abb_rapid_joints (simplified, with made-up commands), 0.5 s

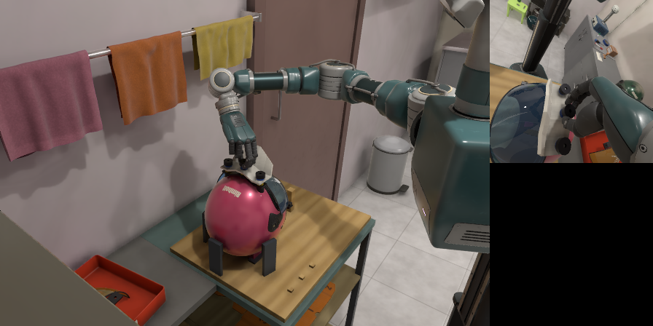R joints 80 60 -79 79 120 -102 -106, 484 -298 1098, 1 0 -100, -62 78 0, 19, tips 15 30 124, 23 64 125, 6 64 125, -10 42 56, -22 41 51. Torso joints 823. Base. Camera 330 646 1639, 14 -86 -50, -99 -16 0
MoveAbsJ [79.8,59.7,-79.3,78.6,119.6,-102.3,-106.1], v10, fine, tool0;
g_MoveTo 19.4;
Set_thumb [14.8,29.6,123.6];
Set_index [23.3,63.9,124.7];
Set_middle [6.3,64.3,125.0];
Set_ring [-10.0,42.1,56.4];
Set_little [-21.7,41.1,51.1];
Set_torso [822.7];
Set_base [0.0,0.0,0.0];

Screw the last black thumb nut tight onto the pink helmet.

MoveAbsJ [79.5,59.6,-79.3,78.5,119.4,-102.0,-106.3], v10, fine, tool0;
g_MoveTo 4.9;
Set_thumb [16.4,45.1,118.7];
Set_index [22.2,56.9,122.6];
Set_middle [5.9,54.6,121.1];
Set_ring [-10.5,41.6,56.9];
Set_little [-21.0,40.8,51.0];
Set_base [0.1,0.0,0.0];
